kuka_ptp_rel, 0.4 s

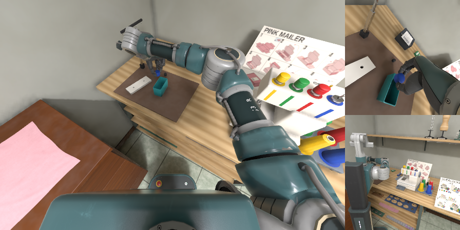R joints 89 -1 -91 63 52 -96 85, 650 83 123, -7 -14 -99, 90 -43 0, 24, tips 15 24 124, 24 64 126, 6 64 125, -10 41 56, -22 41 51. Torso joints 634. Base. Head 0 59. Camera 123 -1 539, 51 0 -86, 0 -100 0

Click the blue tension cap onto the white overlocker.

PTP_REL {A1 5.05, A2 11.74, A3 4.01, A4 12.92, A5 3.19, A6 -5.66, A7 -2.53}
GRIP(9.2)
SET_thumb({thumb_x 0.0, thumb_y 2.0, thumb_z 0.0})
SET_index({index_x 0.0, index_y -1.0, index_z 0.0})
SET_middle({middle_x 0.1, middle_y -1.1, middle_z -0.5})
SET_ring({ring_x -0.9, ring_y 1.7, ring_z -0.5})
SET_torso({t1 3.9})
